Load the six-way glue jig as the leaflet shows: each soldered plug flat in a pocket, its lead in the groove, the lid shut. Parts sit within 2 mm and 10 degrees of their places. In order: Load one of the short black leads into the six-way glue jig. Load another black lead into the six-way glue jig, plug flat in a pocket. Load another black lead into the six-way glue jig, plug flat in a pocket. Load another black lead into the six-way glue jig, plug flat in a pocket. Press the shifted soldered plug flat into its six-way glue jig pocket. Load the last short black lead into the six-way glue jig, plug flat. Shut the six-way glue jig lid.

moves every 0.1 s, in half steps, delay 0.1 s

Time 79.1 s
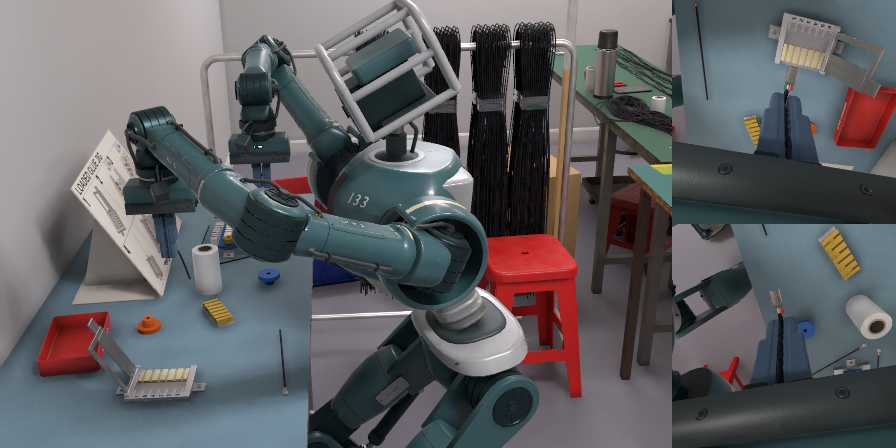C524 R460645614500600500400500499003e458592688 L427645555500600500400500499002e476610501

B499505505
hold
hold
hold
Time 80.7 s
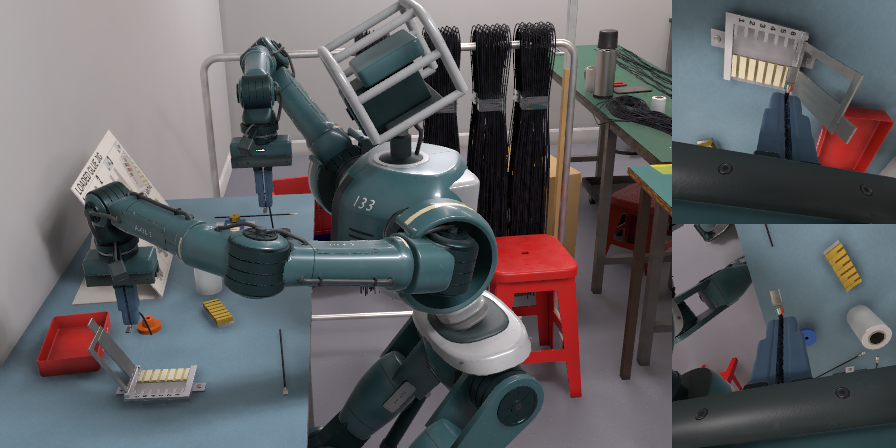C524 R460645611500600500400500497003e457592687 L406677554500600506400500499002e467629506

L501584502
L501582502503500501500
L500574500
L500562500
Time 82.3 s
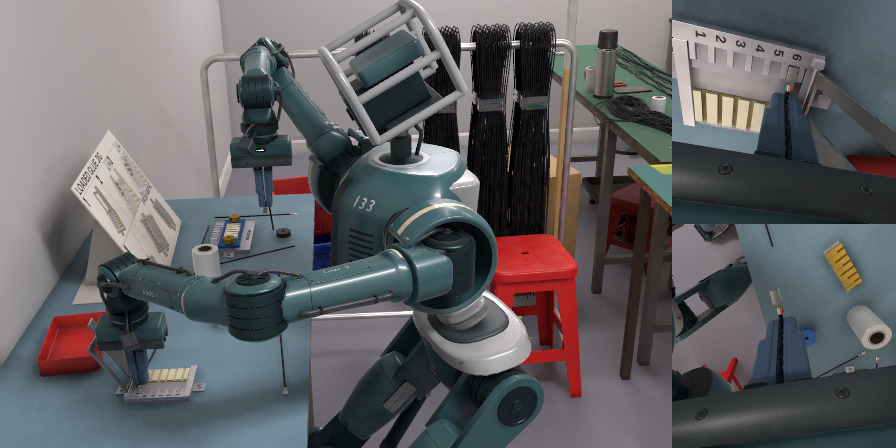C524 R460645611500600500400500497003e457592687 L406704556500600508400500499002e466642506

hold
hold
L500502500502500499510
L500502500502500499505
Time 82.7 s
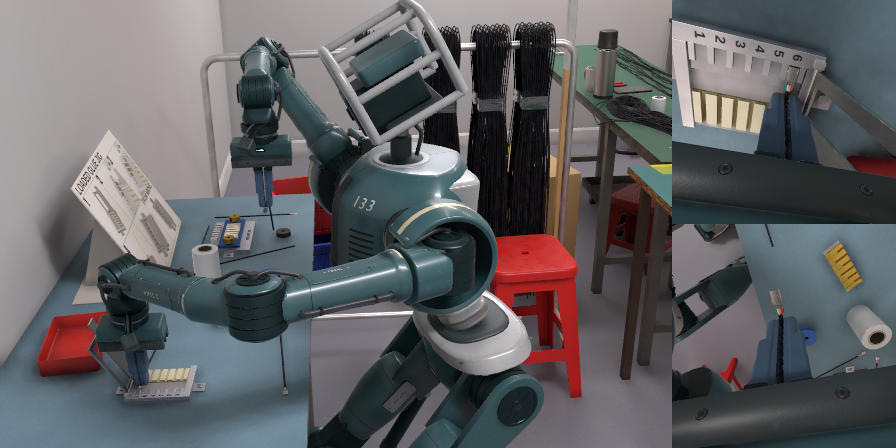C524 R460645611500600500400500497003e457592687 L406704556500600509400500499002e466642506

L500496500500500500500
L500484500
L500464504496500500500
L500440512490500499500e494458520
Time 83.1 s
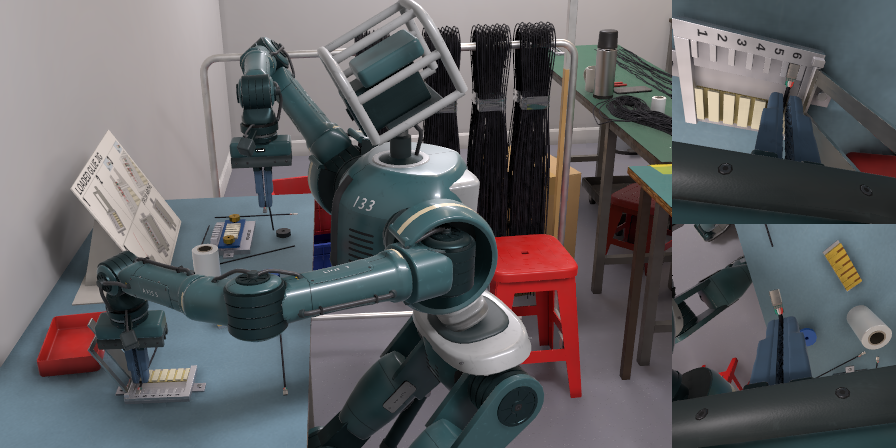C524 R460645611500600500400500497003e457592687 L406701556500600508400500499005e466640506

L499432517490500499500e493454526
L500436514490500499500e494460525
L500454507493500500500
L500478504
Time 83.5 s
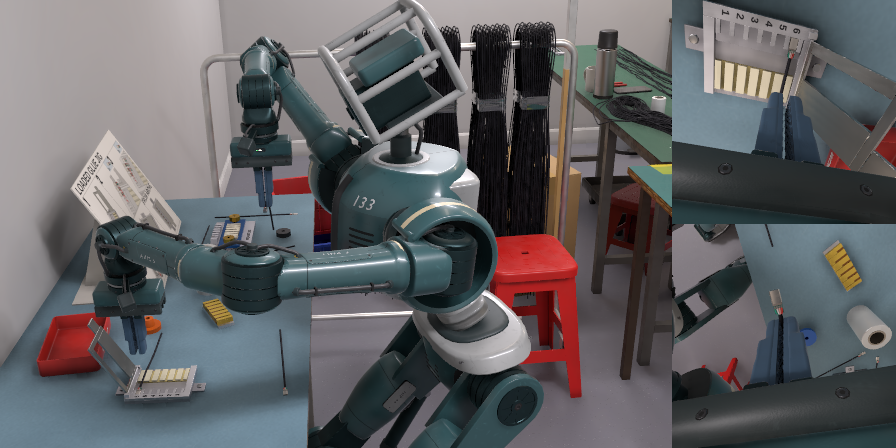C524 R460645611500600500400500497003e457592687 L406688558500600500400500499005e464632511

hold
hold
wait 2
L527502497500498500510
L556506495
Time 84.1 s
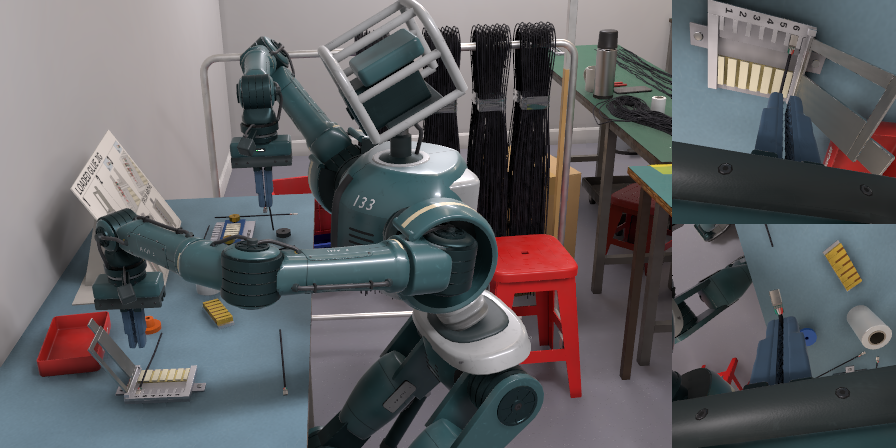C524 R460645611500600500400500497003e457592687 L406687559500600500400500499005e465631509

L583506493500496500500
R497502495 L599508492500496500500e537488434
R479510478 L610508490499494498500e539486438
R459518453 L614508490499494498500e539492442
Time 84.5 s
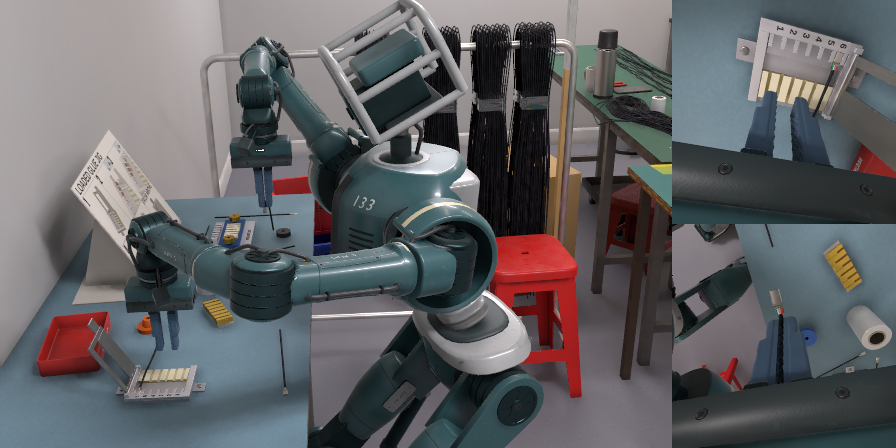C524 R459645611500600500400500497003e456592685 L425689557499600500400499496015e472630496

R439526432503500501500 L612508491501494497500e540492447
R427532418 L612510491
R421534412501502502500 L612510491500496500500
R419534412501502502500e458506403 L611512492500494500500
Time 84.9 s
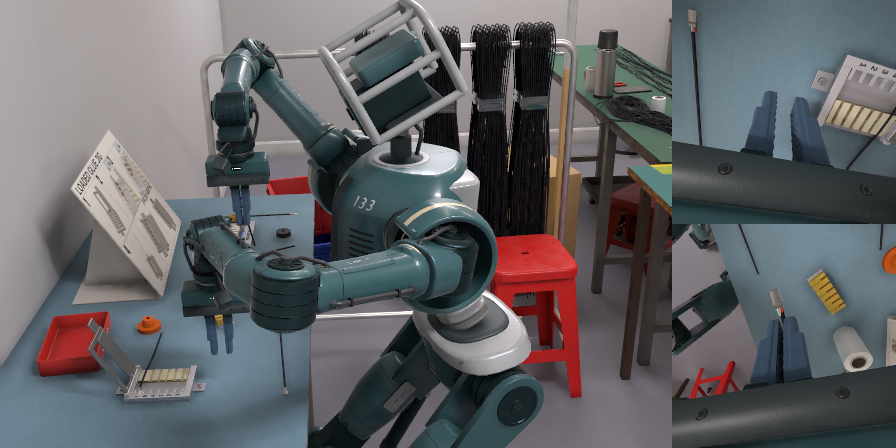C524 R446651596501600502400501498003e447590667 L449691555500600500400500493015e481629485

R419534412501500502500e463512400 L599520492
R419536409501500502500e465520399 L581532494501496497500
R419536409501500502500e469530399 L547542496
R419536412501500502500e474538398 L518546498
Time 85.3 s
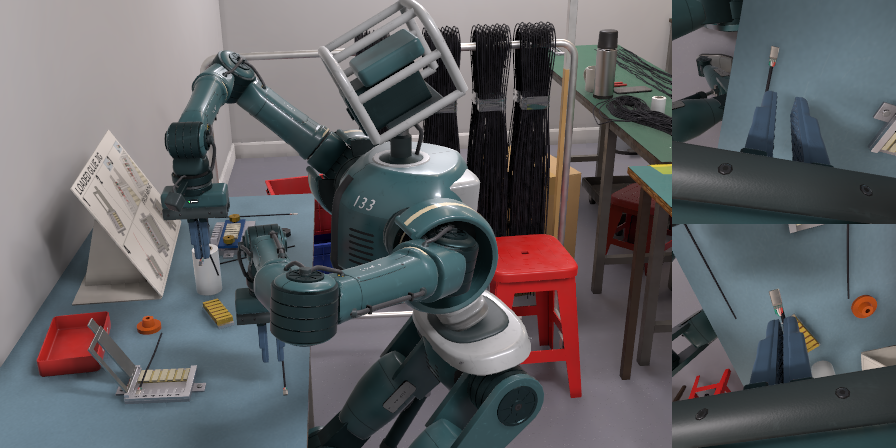C524 R429658576501600503400501499003e439595646 L468696554500600500401500489015e485631481

R419536412501500502500e480546397 L503530501
R423540416501502502500 L500510500
R442556435502502503500
R461576461504500502500
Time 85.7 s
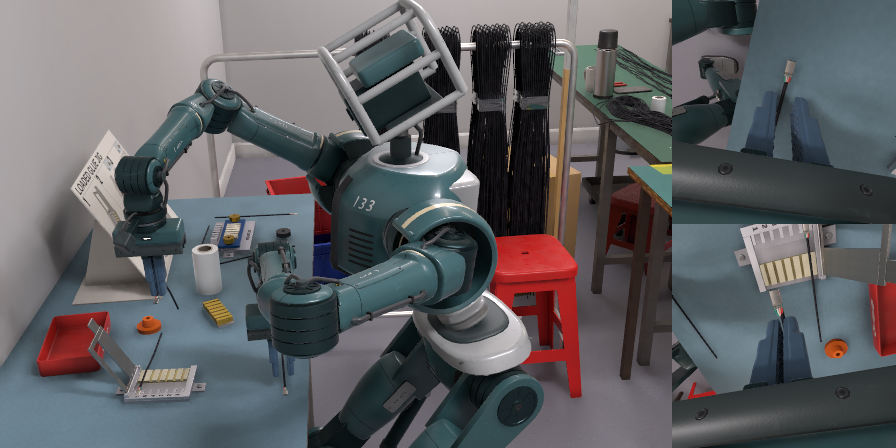C524 R413667558501600505400501499003e436606625 L469701554500600500401500489015e484633481

R480586484 L500500500
R493588497
R499588503501500502500
R502586503503500501500
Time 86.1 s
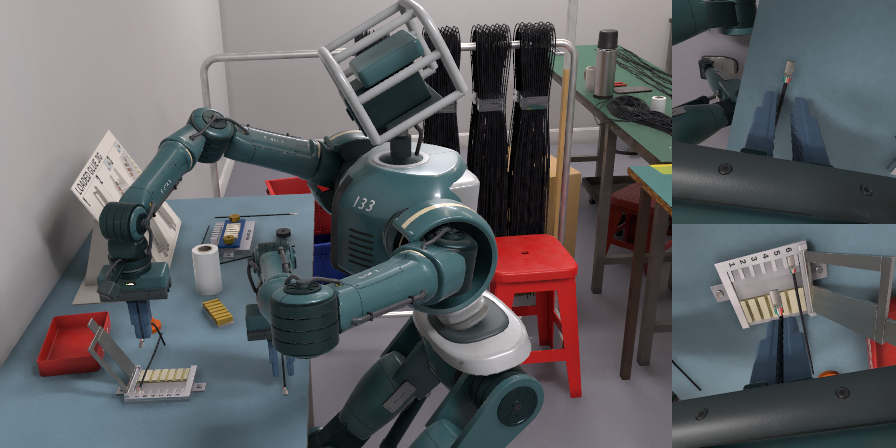C524 R409685555500600507400500499003e433615621 L469701554500600500401500489015e485633481

R501580502e493532485
R501566502502500499500
R501538502
hold
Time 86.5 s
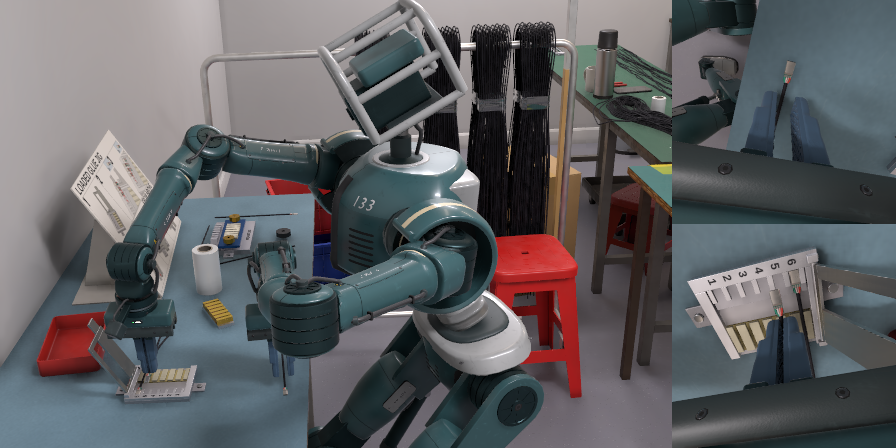C524 R410701556500600509400500499003e432621618 L469701554500600500401500489015e485633481

R498500501
hold
hold
hold
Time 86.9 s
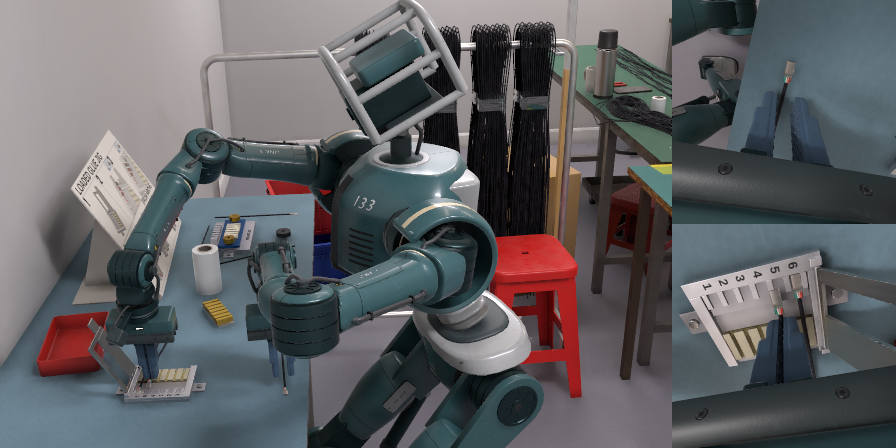C524 R409701556500600508400500499003e432622618 L469701554500600500401500489015e485633481

R497504495
R495508492
R496510493
R499508498
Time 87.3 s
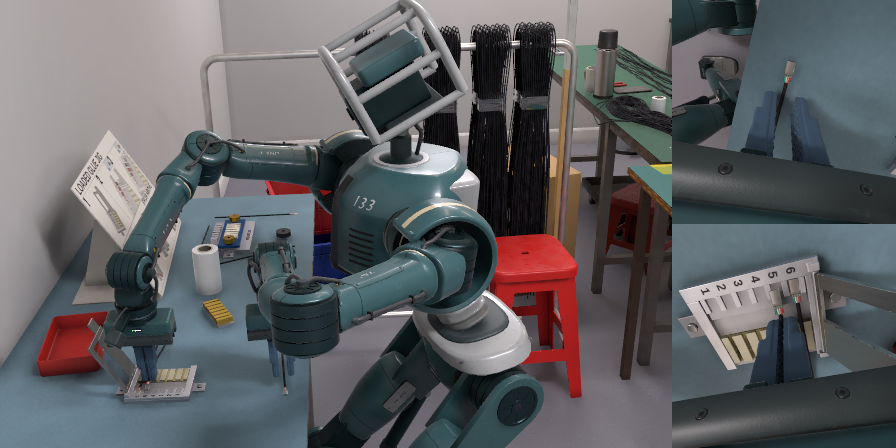C524 R409702555500600508400500499003e432623617 L469701554500600500401500489015e485633481

R500508500
R500506500
R500504500
hold
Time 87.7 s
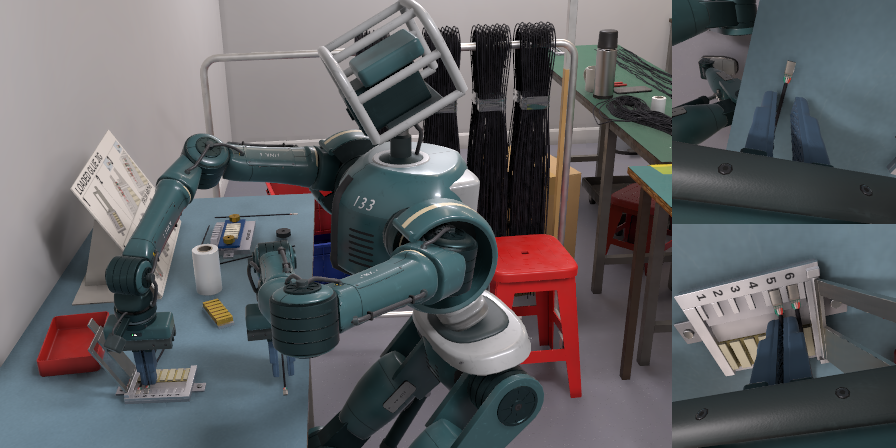C524 R409704555500600509400500499003e432624617 L469701554500600500401500489015e485633481

hold
hold
R500500500500500500510
R500500500500500500505
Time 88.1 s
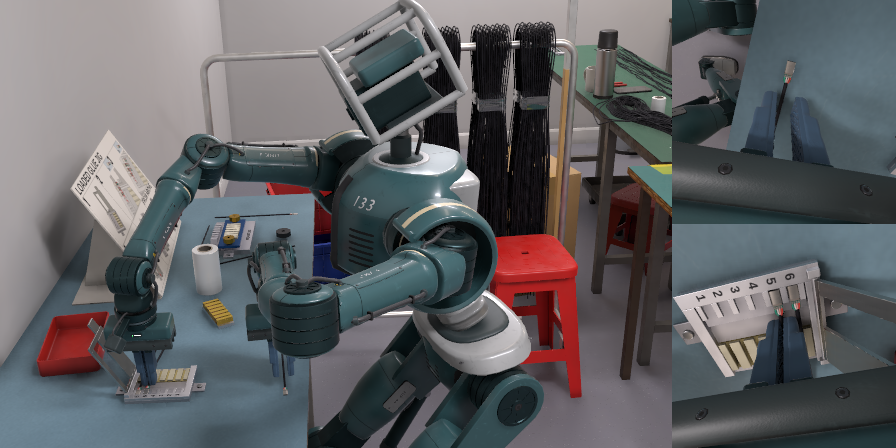C524 R409704555500600508400500499003e432624617 L469701554500600500401500489015e485633481

R500494500
R496482500
R500464504496500500500
R500442512491500501500
